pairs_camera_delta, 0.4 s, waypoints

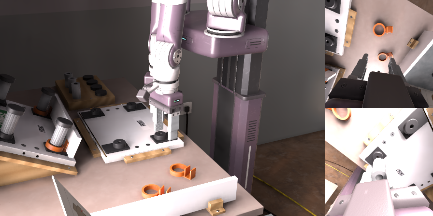R -10 3 1335, -1 91 41, -99 -7 14, 35. L 9 64 1116, -1 92 40, 59 33 -74, 56. Base. Camera 671, 1 -92 -40

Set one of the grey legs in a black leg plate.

R: position x=+5 y=+23 z=+10 grip=-10 | L: position x=+0 y=+0 z=+0 rotation rx=+0.1 ry=+0.9 rz=+0.2 grip=-1 | base forward=+0 left=+0 turn_left=+0.0
